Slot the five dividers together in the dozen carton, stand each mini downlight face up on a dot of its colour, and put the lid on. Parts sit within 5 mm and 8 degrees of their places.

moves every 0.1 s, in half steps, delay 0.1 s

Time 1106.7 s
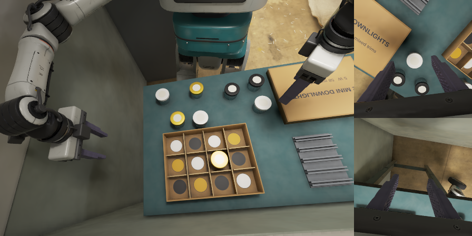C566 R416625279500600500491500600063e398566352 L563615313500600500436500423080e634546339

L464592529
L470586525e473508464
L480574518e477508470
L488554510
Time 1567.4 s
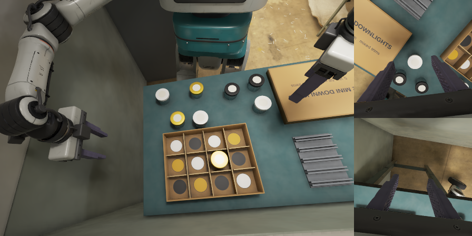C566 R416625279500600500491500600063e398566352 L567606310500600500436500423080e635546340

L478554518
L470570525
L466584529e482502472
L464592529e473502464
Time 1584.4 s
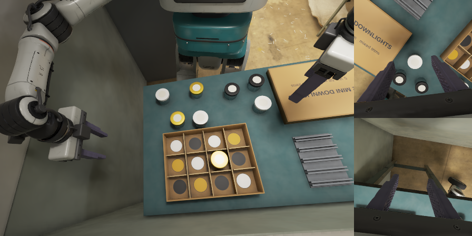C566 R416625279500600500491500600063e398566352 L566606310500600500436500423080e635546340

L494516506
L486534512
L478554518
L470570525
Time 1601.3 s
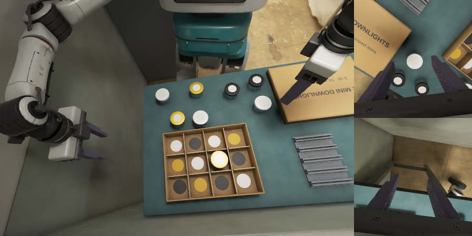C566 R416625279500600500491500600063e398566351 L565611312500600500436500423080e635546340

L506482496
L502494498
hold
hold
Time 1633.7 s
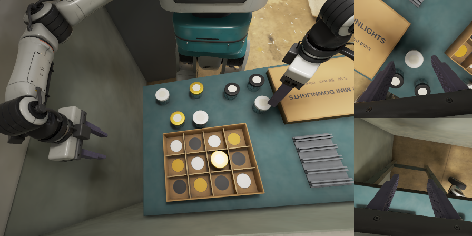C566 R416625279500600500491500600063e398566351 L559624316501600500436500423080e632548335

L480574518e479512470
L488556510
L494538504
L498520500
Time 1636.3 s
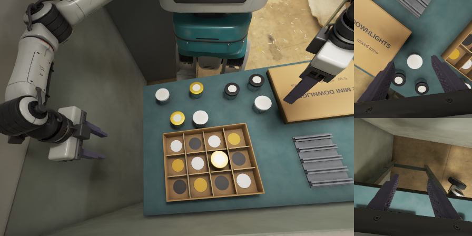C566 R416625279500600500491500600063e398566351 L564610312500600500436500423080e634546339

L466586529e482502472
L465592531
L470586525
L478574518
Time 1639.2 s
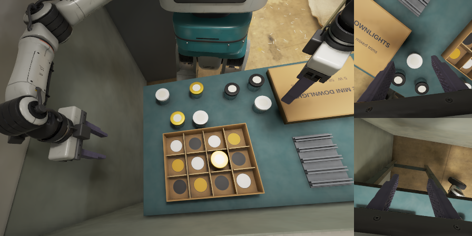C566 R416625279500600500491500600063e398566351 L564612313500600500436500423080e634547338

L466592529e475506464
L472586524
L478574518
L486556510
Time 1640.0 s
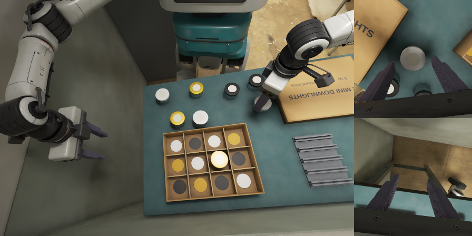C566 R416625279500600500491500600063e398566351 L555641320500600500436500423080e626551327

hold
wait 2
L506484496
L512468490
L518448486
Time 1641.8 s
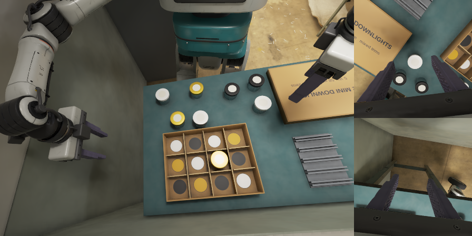C566 R416625279500600500491500600063e398566352 L566606310500600500436500423080e635546340

L486534510
L478554518
L470570525
L466584529e482502472
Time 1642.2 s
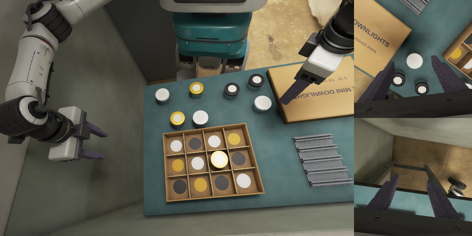C566 R416625279500600500491500600063e398566352 L563615313500600500436500423080e634547338

L466592529e475502466
L470586525
L478574518
L488556510
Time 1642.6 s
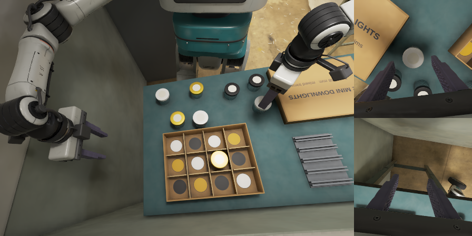C566 R416625279500600500491500600063e398566352 L556634319501600500436501423080e628548331

L494538504
L498520502
hold
hold
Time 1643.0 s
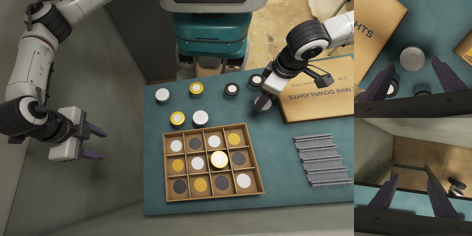C566 R416625279500600500491500600063e398566351 L555641320500600500436500423080e626551327

hold
L506484496
L512468490
L518448484
L524430480e525484536
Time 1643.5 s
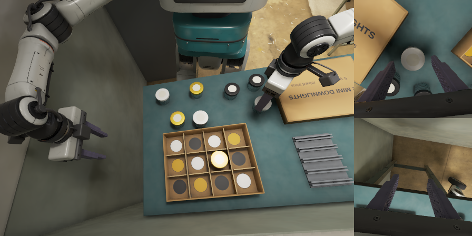C566 R416625279500600500491500600063e398566351 L556637319500600500436500423080e628550329

L528412476e527482540
L532406473e521486536
L530412475e516488528
L526424480
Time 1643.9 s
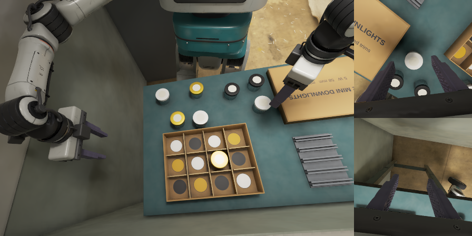C566 R416625279500600500491500600063e398566352 L562619314499600500436499423080e634547338

L518446486
L512464490
L506482494
hold
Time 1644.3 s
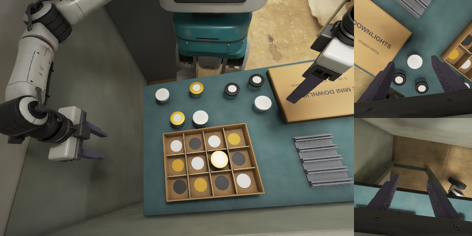C566 R416625279500600500491500600063e398566352 L566606310500600500436500423080e635546341

hold
hold
hold
L494514506
L486532512
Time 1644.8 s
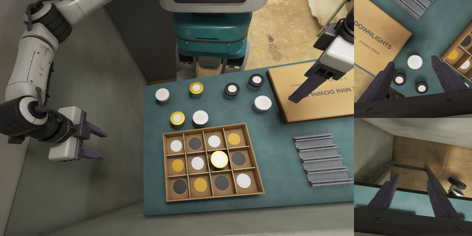C566 R416625279500600500491500600063e398566352 L566606310500600500436500423080e635546340

L478554518
L470570525e488502480
L466584527e482502472
L464592529e477506464
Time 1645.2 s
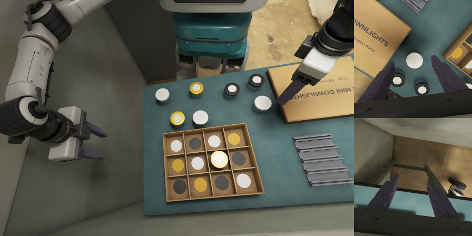C566 R416625279500600500491500600063e398566352 L562617314500600500436500423080e633546337

L470586525e475512462
L478572518e479512468
L488556510e486516478
L494540504e496524486
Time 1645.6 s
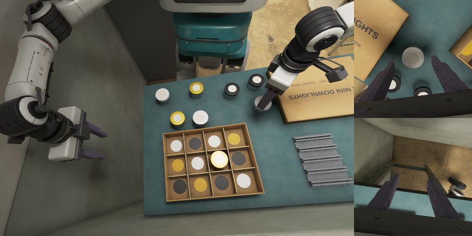C566 R416625279500600500491500600063e398566351 L556635319501600500436500423080e627548329

L498520502
hold
hold
hold
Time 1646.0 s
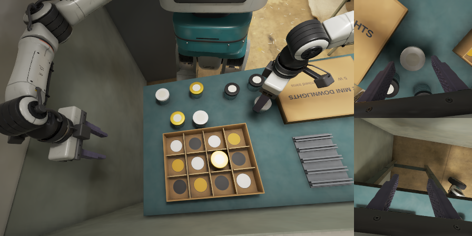C566 R416625279500600500491500600063e398566351 L555641320500600500436500423080e626551327

L506484494
L512466490
L518446486
L522430480
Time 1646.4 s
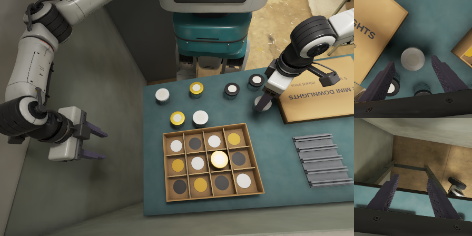C566 R416625279500600500491500600063e398566351 L556637319500600500436500423080e628551329

L528416476
L532406473e521482536
L530412475
L526424480
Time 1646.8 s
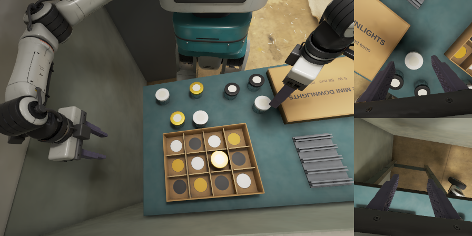C566 R416625279500600500491500600063e398566352 L562619314500600500436500423080e634548337

L520446486
L512464490
L506482494
hold
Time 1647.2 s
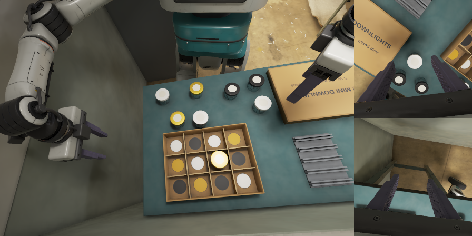C566 R416625279500600500491500600063e398566352 L566606310500600500436500423080e635547340

hold
hold
L494516506
L486534512
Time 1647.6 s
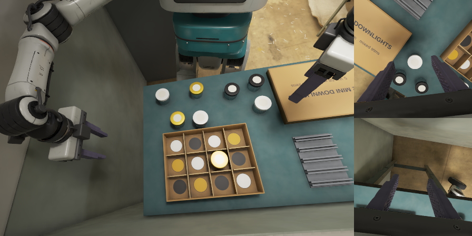C566 R416625279500600500491500600063e398566352 L566606310500600500436500423080e635546340

L476554518
L470570525e488502480
L466584529e484502474
L464590529e477508464
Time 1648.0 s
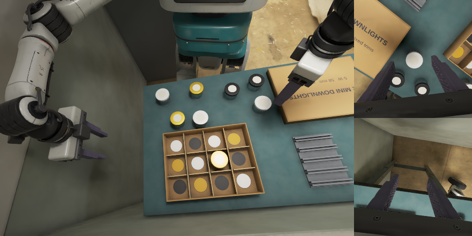C566 R416625279500600500491500600063e398566352 L561619315501600500436500423080e633547337

L470586525e477510464
L478574518
L488556510
L494538504
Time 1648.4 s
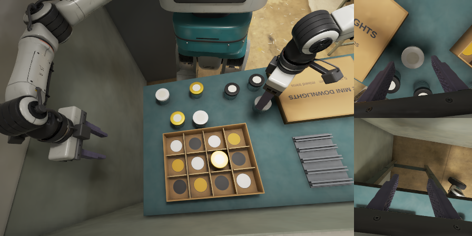C566 R416625279500600500491500600063e398566351 L555637320501600500436501423080e627549329

L498520500
L500506500
hold
hold
L506484496
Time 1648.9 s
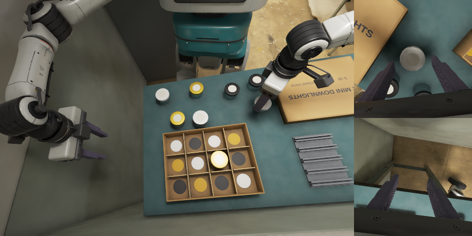C566 R416625279500600500491500600063e398566351 L555641320500600500436500423080e626551327

L512466490
L518446486
L522430482
L528416476
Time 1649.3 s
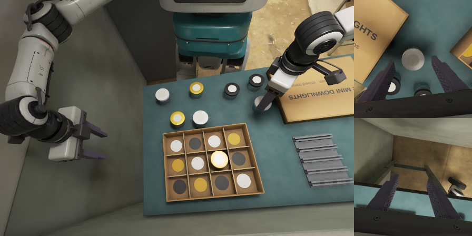C566 R416625279500600500491500600063e398566352 L557634318500600500436500423080e629550331

L532406473e521484536
L530412475e517482530
L526424480e508486520
L520446484
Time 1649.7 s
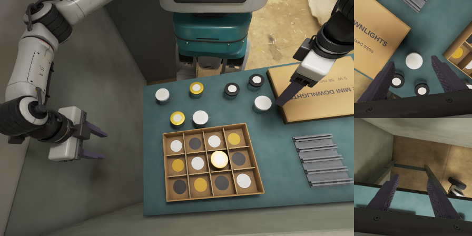C566 R416625279500600500491500600063e398566352 L563615313499600500436499423080e634547339

L512464488
L506482494
hold
hold
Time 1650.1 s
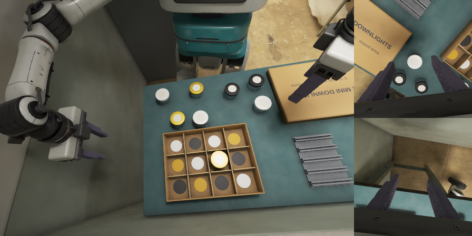C566 R416625279500600500491500600063e398566352 L566606310500600500436500423080e635546340

hold
L494516506
L486532512
L478552518
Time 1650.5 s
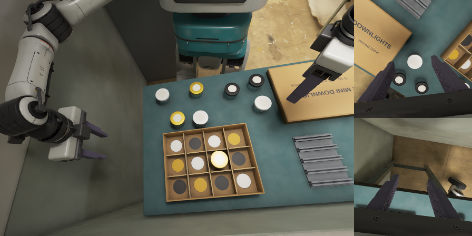C566 R416625279500600500491500600063e398566351 L565608311500600500436500423080e635546340

L470572525
L466586529e482504472
L464592529e475504464
L470586525e477508464
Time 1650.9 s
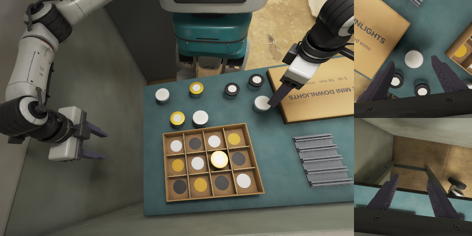C566 R416625279500600500491500600063e398566351 L559624316501600500436500423080e632547335

L480574518
L488556510
L494538506
L498518502
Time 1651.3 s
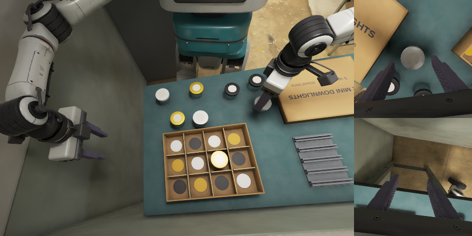C566 R416625279500600500491500600063e398566351 L555639320500600500436500423080e626550328

L500506500
hold
hold
L504484494
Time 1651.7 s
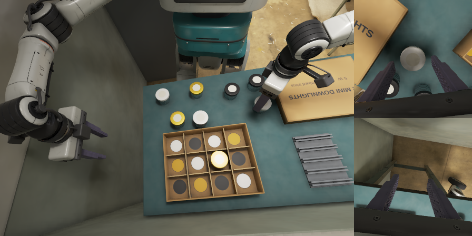C566 R416625279500600500491500600063e398566352 L555641320500600500436500423080e626551327

L510466490
L518446486
L524430482
L530414475e527484540
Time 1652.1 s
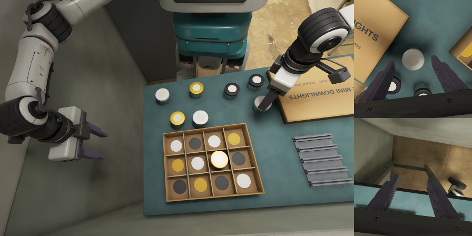C566 R416625279500600500491500600063e398566352 L558632317500600500436500423080e629550331

L532406473e521484536
L530412475e514486528
L526426480
L518444484
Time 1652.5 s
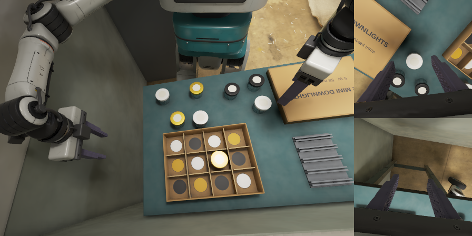C566 R416625279500600500491500600063e398566352 L564613312499600500436499423080e634547339

L512464490
L506482494
hold
L500500500
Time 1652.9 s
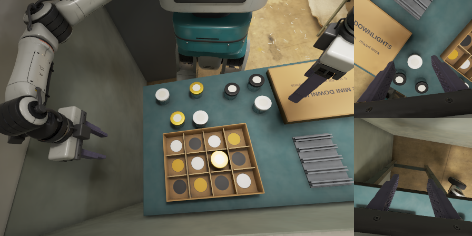C566 R416625279500600500491500600063e398566352 L566606310500600500436500423080e635546340

hold
L500504502
L494516506
L486532510
L478552516
